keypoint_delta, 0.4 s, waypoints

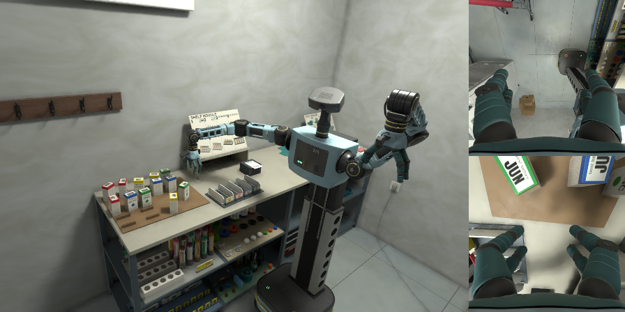R -209 811 1592, 0 100 0, -70 0 71, 67, tips 19 -41 131, 19 42 131, -19 41 131, -19 -42 131. L 506 386 837, 0 100 0, -61 0 79, 112, tips 19 66 131, 19 -66 131, -19 -66 131, -19 66 131. Base. Camera 969, 3 40 91, 100 -6 0

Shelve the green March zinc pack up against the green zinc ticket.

R497502497503500497496500504t500500500i500500500m500500500r500499499 L496501496500501501500501501 B571499500
